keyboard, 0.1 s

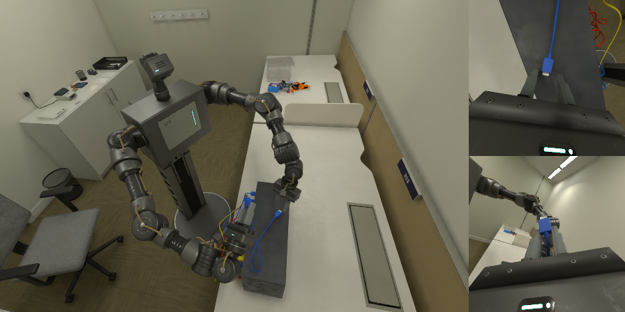R -6 652 405, 38 -38 84, 58 -62 -54, 20. L 135 886 539, -23 94 -25, -74 0 67, 35. Base. Camera 1127, -6 71 70, 100 9 0

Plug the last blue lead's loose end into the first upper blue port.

R> x20 L> a1 f7 s3
